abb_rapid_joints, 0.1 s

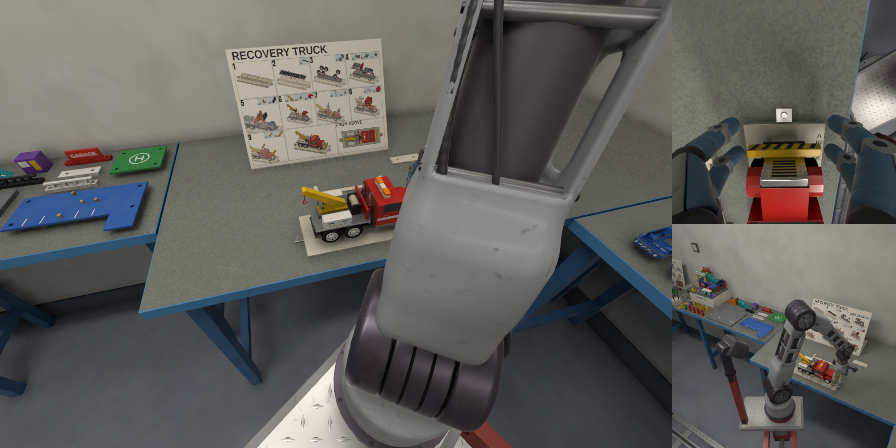R joints 65 13 131 1 36 145, 479 -350 849, 1 1 -100, -86 50 0, 98, tips 18 -57 147, 18 57 147, -18 56 147, -18 -56 146. Torso joints 300. Base. Camera 299 134 1271, 48 -48 -73, -71 -70 0
MoveAbsJ [65.0,13.4,131.1,0.8,35.8,144.6], vmax, fine, tool0;
g_MoveTo 97.7;
Set_thumb [18.5,-57.0,146.7];
Set_index [18.4,56.6,146.9];
Set_middle [-18.4,56.1,146.6];
Set_ring [-18.4,-56.1,146.3];
Set_torso [299.7];
Set_base [0.0,0.0,0.0];

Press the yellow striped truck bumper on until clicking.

MoveAbsJ [65.0,12.2,130.5,0.8,37.6,144.6], vmax, fine, tool0;
g_MoveTo 97.5;
Set_thumb [18.5,-57.1,146.7];
Set_index [18.4,56.9,146.9];
Set_middle [-18.4,56.1,146.5];
Set_ring [-18.4,-56.1,146.5];
Set_base [0.1,0.2,0.0];
